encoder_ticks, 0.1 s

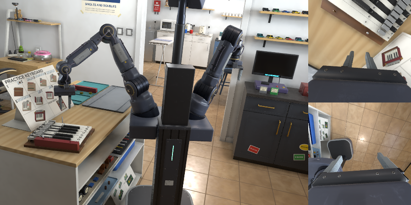R joints 32 -9 2 104 -18 75 -27, 286 -426 1108, 0 0 -100, 0 -100 0, 110. L joints 43 19 -68 101 29 54 77, 12 602 955, -1 1 -100, -30 95 1, 35. Torso joints 536. Base. Camera -1402 217 1544, 93 -8 -35, -5 -100 8
2411,1947,2071,3230,1848,2906,1743,110,2536,2269,1275,3202,2378,2659,2925,35,536,0,0,2048

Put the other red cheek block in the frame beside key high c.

2411,1947,2071,3230,1848,2906,1742,110,2401,2241,1278,3227,2304,2626,2924,35,536,0,0,2048
